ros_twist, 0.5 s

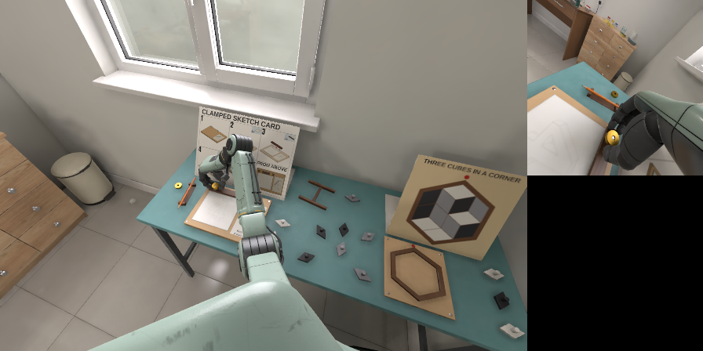R 92 682 802, 1 1 -100, -73 68 0, 31, tips 20 31 149, 31 81 150, 8 81 149, -13 48 80. Base. Head 68 48. Camera 60 73 1500, 25 62 -74, 93 -37 0

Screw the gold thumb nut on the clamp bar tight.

twist: {linear: {x: 0.001, y: 0.000, z: 0.000}, angular: {x: 0.00, y: 0.00, z: 0.78}}
gripper: {position: 0.007}
thumb: {thumb_x: 0.004, thumb_y: 0.033, thumb_z: -0.009}
index: {index_x: -0.003, index_y: -0.018, index_z: -0.006}
middle: {middle_x: -0.001, middle_y: -0.015, middle_z: -0.006}
ring: {ring_x: 0.000, ring_y: 0.000, ring_z: -0.005}
cmd_vel: {linear: {x: 0.000, y: 0.000}, angular: {z: 0.000}}
head: {pan: 0.00, tilt: 0.00}
